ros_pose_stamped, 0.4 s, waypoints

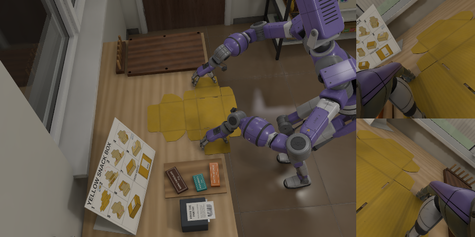R 600 -210 16, -3 0 -100, 100 0 -3, 96, tips 15 -12 123, 21 106 124, 4 107 125, -13 107 122. L 598 200 16, -4 1 -100, -100 0 4, 96, tips 15 12 123, 21 -105 124, 4 -107 125, -13 -107 122. Base. Camera 733 1101 1429, 2 -61 -80, -100 6 -7
right_pose: {position: {x: 0.6003, y: -0.2095, z: 0.0161}, orientation: {x: -0.706, y: -0.708, z: 0.011, w: 0.012}}
right_gripper: {position: 0.0960}
right_thumb: {thumb_x: 0.0150, thumb_y: -0.0122, thumb_z: 0.1230}
right_index: {index_x: 0.0211, index_y: 0.1062, index_z: 0.1240}
right_middle: {middle_x: 0.0039, middle_y: 0.1069, middle_z: 0.1252}
right_ring: {ring_x: -0.0125, ring_y: 0.1067, ring_z: 0.1216}
left_pose: {position: {x: 0.5976, y: 0.2000, z: 0.0164}, orientation: {x: 0.707, y: -0.707, z: -0.016, w: 0.011}}
left_gripper: {position: 0.0960}
left_thumb: {thumb_x: 0.0151, thumb_y: 0.0122, thumb_z: 0.1230}
left_index: {index_x: 0.0212, index_y: -0.1055, index_z: 0.1243}
left_middle: {middle_x: 0.0040, middle_y: -0.1067, middle_z: 0.1252}
left_ring: {ring_x: -0.0125, ring_y: -0.1069, ring_z: 0.1216}
base: {forward: 0.0000, left: 0.0000, turn_left: 0.000}

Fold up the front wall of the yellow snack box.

right_pose: {position: {x: 0.5921, y: -0.2018, z: 0.0442}, orientation: {x: -0.689, y: -0.725, z: -0.003, w: 0.009}}
right_gripper: {position: 0.0852}
right_thumb: {thumb_x: 0.0150, thumb_y: 0.0010, thumb_z: 0.1243}
right_index: {index_x: 0.0210, index_y: 0.0932, index_z: 0.1253}
right_middle: {middle_x: 0.0039, middle_y: 0.1059, middle_z: 0.1252}
right_ring: {ring_x: -0.0125, ring_y: 0.0948, ring_z: 0.1217}
left_pose: {position: {x: 0.6052, y: 0.1864, z: 0.0417}, orientation: {x: 0.710, y: -0.704, z: -0.004, w: 0.018}}
left_gripper: {position: 0.0929}
left_thumb: {thumb_x: 0.0151, thumb_y: 0.0063, thumb_z: 0.1248}
left_index: {index_x: 0.0212, index_y: -0.1000, index_z: 0.1258}
left_middle: {middle_x: 0.0040, middle_y: -0.1052, middle_z: 0.1257}
left_ring: {ring_x: -0.0125, ring_y: -0.1003, ring_z: 0.1216}
base: {forward: 0.0001, left: 0.0001, turn_left: 0.000}
